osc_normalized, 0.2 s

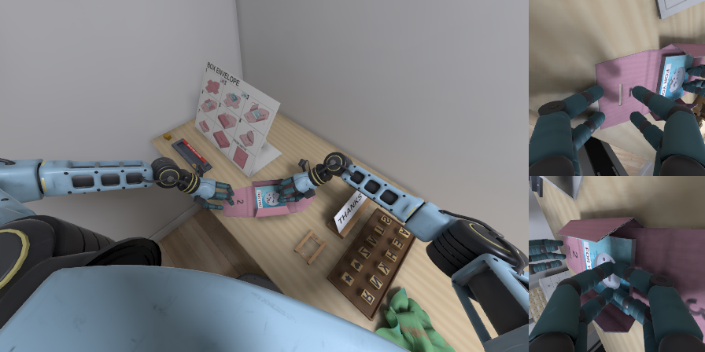R 432 59 21, -28 64 -72, 30 -65 -69, 0, tips 18 -9 131, 19 2 129, -19 2 129, -19 -10 131. L 348 243 25, 22 -50 -84, 34 -77 54, 32, tips 19 25 131, 19 -23 131, -19 -23 131, -19 25 131. Base. Camera 119 23 587, 54 18 -82, 31 -95 0

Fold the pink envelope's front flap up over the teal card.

[0.000, 0.000, 0.000, 0.000, 0.000, 0.000, 1.00, 0.000, 0.000, 0.000, 0.000, 0.000, 0.000, 0.000, 0.005, -0.007, 0.000, -0.010, -0.005, 0.007, -0.016, -0.005, 0.000, 0.000, 0.000, 0.37, 0.000, 0.000, 0.000, 0.000, -0.007, 0.002, 0.000, -0.007, 0.002, 0.000, 0.000, 0.000, 0.000, 0.001, 0.001]
